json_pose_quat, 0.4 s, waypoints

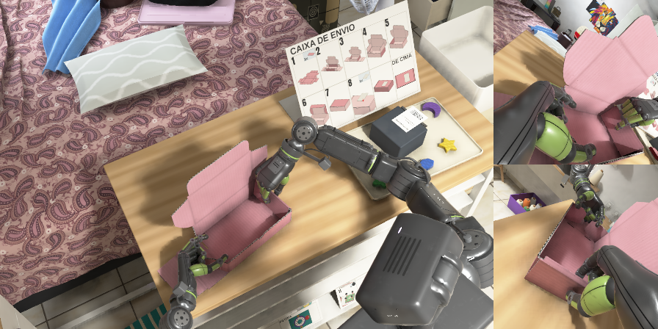R 540 -98 44, 1 14 -99, -2 99 14, 3, tips 15 35 123, 16 60 124, 6 46 62, -10 42 57, -22 42 52. L 510 125 65, 4 -98 -19, -100 -4 1, 44, tips 19 -6 124, 15 -86 125, 6 -43 74, -10 -40 66, -21 -39 59. Base. Camera -99 410 1347, 48 -33 -81, -62 -78 -5
{"right": {"position": [0.540, -0.098, 0.044], "rotation": [0.004, -0.008, 0.998, 0.068], "gripper": 0.003, "thumb": [0.015, 0.035, 0.123], "index": [0.016, 0.060, 0.124], "middle": [0.006, 0.046, 0.062], "ring": [-0.010, 0.042, 0.057], "little": [-0.022, 0.042, 0.052]}, "left": {"position": [0.510, 0.125, 0.065], "rotation": [0.443, 0.560, -0.533, 0.455], "gripper": 0.044, "thumb": [0.019, -0.006, 0.124], "index": [0.015, -0.086, 0.125], "middle": [0.006, -0.043, 0.074], "ring": [-0.010, -0.040, 0.066], "little": [-0.021, -0.039, 0.059]}, "base": [0.000, 0.000, 0.000]}

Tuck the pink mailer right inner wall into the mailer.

{"right": {"position": [0.538, -0.099, 0.025], "rotation": [0.001, -0.008, 0.998, 0.068], "gripper": 0.000, "thumb": [0.017, 0.039, 0.122], "index": [0.016, 0.059, 0.124], "middle": [0.006, 0.045, 0.062], "ring": [-0.010, 0.042, 0.056], "little": [-0.021, 0.042, 0.051]}, "left": {"position": [0.509, 0.123, 0.054], "rotation": [0.446, 0.561, -0.533, 0.451], "gripper": 0.046, "thumb": [0.007, -0.006, 0.123], "index": [0.012, -0.092, 0.124], "middle": [0.006, -0.044, 0.075]}}
